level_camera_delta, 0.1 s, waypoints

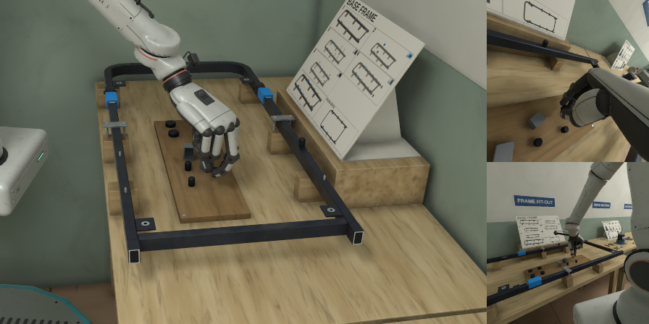R -25 701 1350, 3 100 -3, 85 -5 -52, 5, tips 21 54 176, 34 79 178, 9 80 178, -14 58 82, -31 59 74. Base. Camera 764, 3 45 89, 100 -6 0

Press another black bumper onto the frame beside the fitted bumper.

R520470490501502500495t502513496i499493498m500495497r500500500l500500499 B500500500
